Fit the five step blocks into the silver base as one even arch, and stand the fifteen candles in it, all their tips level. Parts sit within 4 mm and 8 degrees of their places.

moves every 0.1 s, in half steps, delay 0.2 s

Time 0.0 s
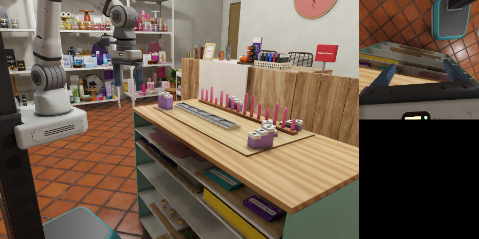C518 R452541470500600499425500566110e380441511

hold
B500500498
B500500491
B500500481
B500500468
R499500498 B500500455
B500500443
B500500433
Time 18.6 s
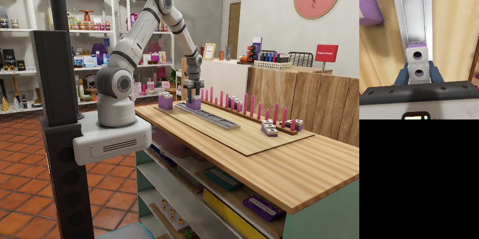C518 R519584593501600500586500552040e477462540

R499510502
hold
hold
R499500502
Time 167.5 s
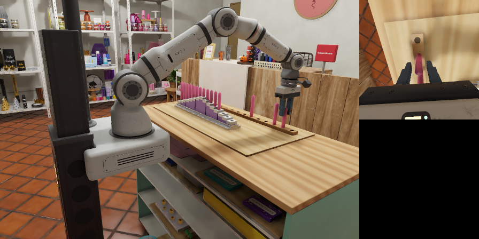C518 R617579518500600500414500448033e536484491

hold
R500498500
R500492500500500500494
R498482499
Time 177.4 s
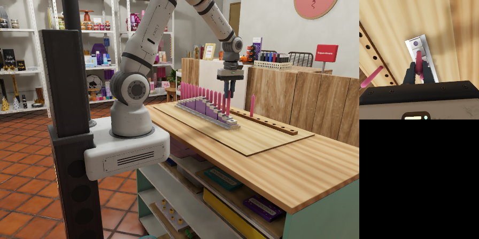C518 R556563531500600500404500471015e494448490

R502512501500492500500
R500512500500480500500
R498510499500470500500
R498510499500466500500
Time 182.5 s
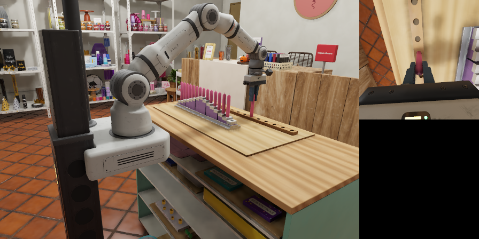C518 R592570559500600500414500448015e521476510

R449420444500510500500
R434436430500514500500
R428452422500516500500
R425462419499516502500
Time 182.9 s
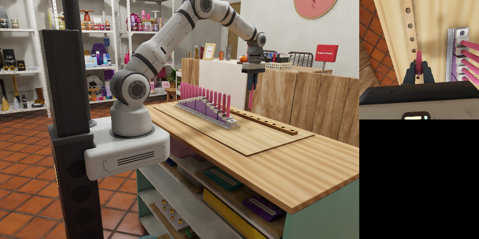C518 R585554551501600500412501452015e510462501

R422470416499516502500
R422486416499516502500
R431516427498514501500
R450558447498512501500
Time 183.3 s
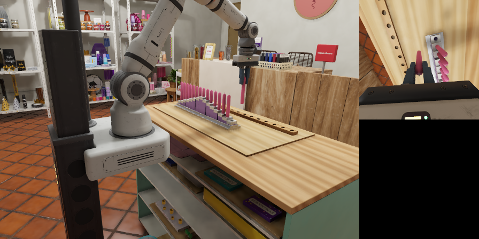C518 R571547536501600501408501462015e499451491

R471580469498508499500
R489574487500504500500
R497548495
hold
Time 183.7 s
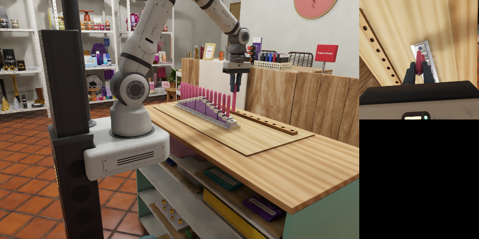C518 R560557525501600500405500470015e493447486

R500504500
hold
hold
R500502500
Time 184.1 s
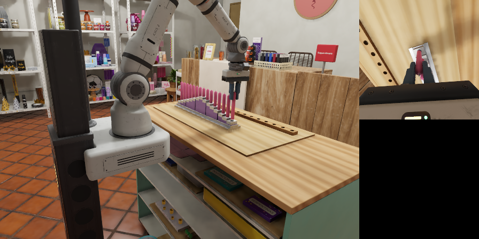C518 R560563524500600500405500470015e495449487

R500508500
R498510499
R498510499500492500500
R498510499500478500500
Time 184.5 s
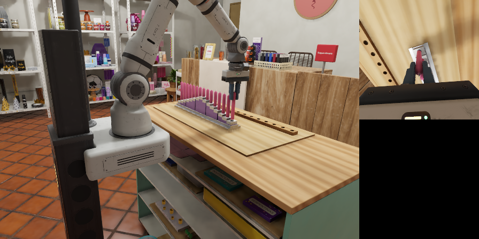C518 R560564524501600500405501470015e496449488

R500510500500468500500
R500512500500466500500
R500512500500476500500
R500512500500488500500
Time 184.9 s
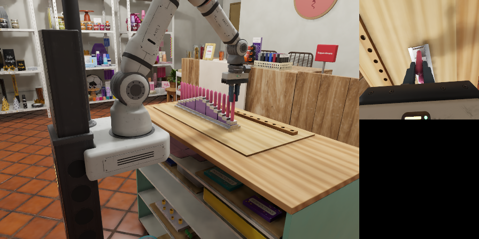C518 R560566524500600500411500455015e497449488

R500510500
R500508500
hold
hold
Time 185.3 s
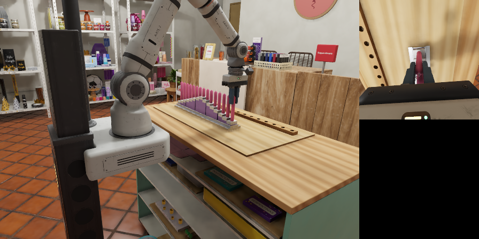C518 R560568524500600500415500448015e498450489

R498502499500500500540
R498502499500500500540
R498500499500500500540
R500496500500500500540
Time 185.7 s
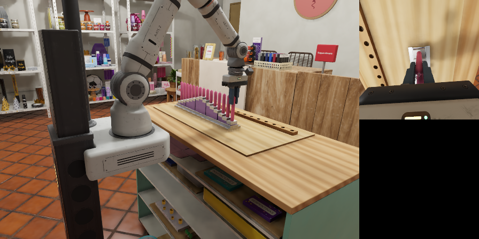C518 R560568524500600500415500448021e498450489

R500494500500500500540
R500492500500500500540
R500476500500500500540
R500456500500500500540
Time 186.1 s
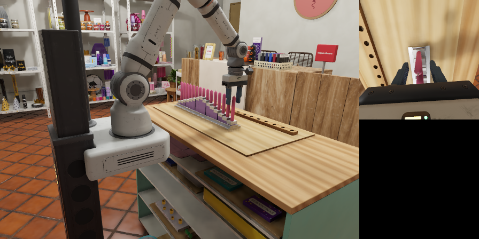C518 R560567524500600500415500448057e497450489

R499430498500500500540
R493416496500500500535
R471418484
R448434471
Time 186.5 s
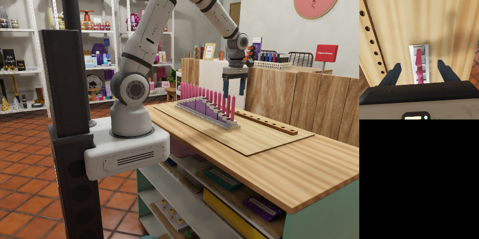C518 R559555524500600500415500448093e491446485

R426462459
R418486452
R416500452
R421500455
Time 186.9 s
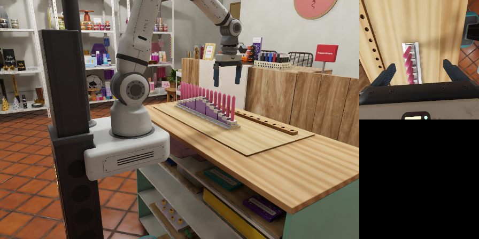C518 R546546516501600500415501448110e476440476

R435500463
R453502474
R477502487
R493500496
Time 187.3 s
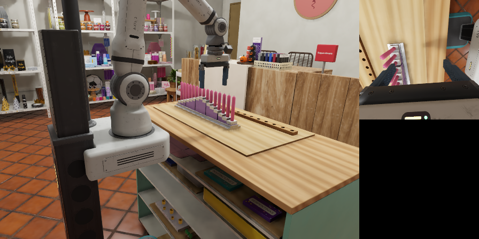C518 R532546509501600500415501448110e464438469

hold
hold
hold
hold
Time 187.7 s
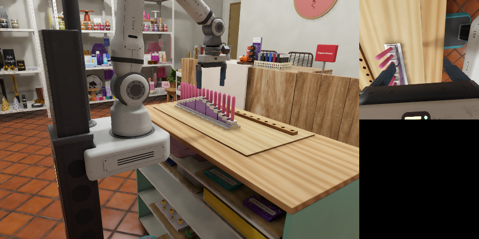C518 R531546508501600500415501448110e463438469

hold
hold
hold
hold
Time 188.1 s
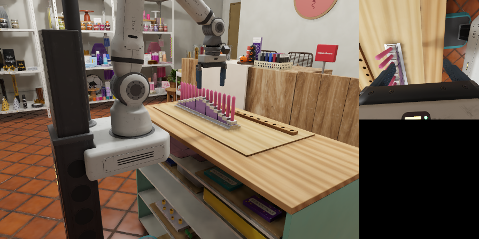C518 R531546508500600500415500448110e463438469

hold
hold
hold
hold
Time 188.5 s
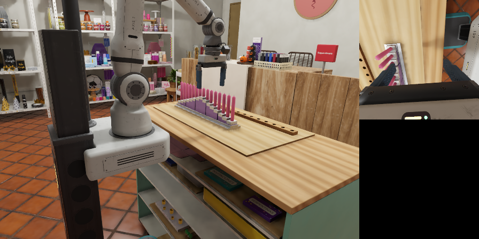C518 R531546508500600500415500448110e463438469

done
